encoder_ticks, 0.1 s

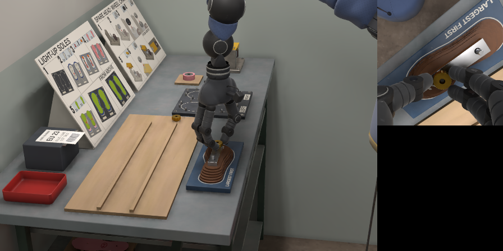R joints 121 41 -117 132 -71 13 149, 576 -183 78, 1 0 -100, 88 48 1, 22, tips 0 -22 177, 15 22 178, -15 22 177. Torso joints 596. Camera 870 1295 789, -13 -90 -41, -99 16 -3
3420,2511,721,3546,1241,2192,3748,22,0,-22,177,15,22,178,-15,22,177,596

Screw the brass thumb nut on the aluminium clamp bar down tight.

3425,2511,715,3545,1245,2193,3467,25,0,-24,176,15,23,178,-15,23,177,597
